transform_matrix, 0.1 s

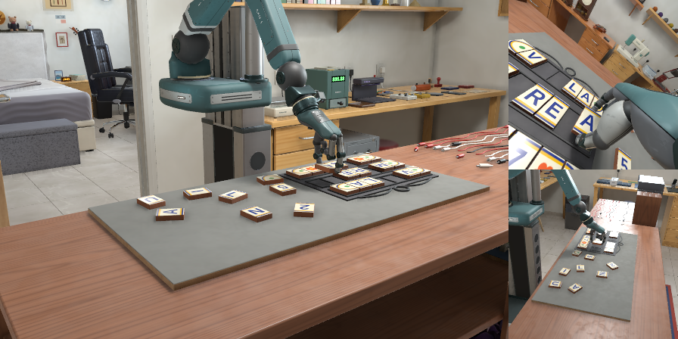R 11 585 61, -8 1 -100, 5 100 0, 33, tips 16 13 124, 15 78 125, 7 45 63. Base. Camera 847 1459 384, -55 -79 -27, -82 58 -1
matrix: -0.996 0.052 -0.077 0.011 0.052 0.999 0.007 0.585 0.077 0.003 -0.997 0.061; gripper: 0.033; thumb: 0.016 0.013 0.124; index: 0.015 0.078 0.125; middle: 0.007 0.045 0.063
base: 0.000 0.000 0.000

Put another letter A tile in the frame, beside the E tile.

matrix: -0.997 0.009 -0.077 -0.013 0.008 1.000 0.003 0.581 0.077 0.002 -0.997 0.054; gripper: 0.018; thumb: 0.017 0.034 0.121; index: 0.017 0.058 0.121
